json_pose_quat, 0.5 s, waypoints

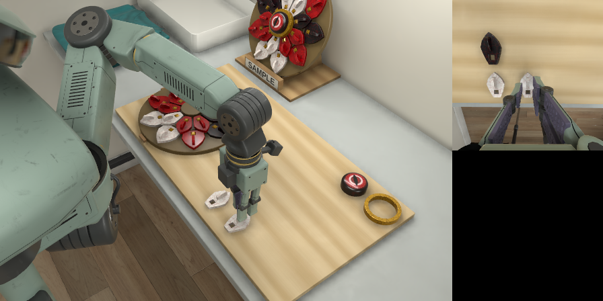R 505 -101 68, 1 1 -100, -18 -98 -1, 19. Base. Camera 95 -487 787, 49 51 -71, 71 -70 -2
{"arm": {"position": [0.505, -0.101, 0.068], "rotation": [0.004, -0.996, 0.088, -0.003], "gripper": 0.019}, "base": [0.000, 0.000, 0.000]}

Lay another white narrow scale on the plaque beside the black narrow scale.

{"arm": {"position": [0.505, -0.102, 0.050], "rotation": [0.002, -0.996, 0.089, -0.001]}}
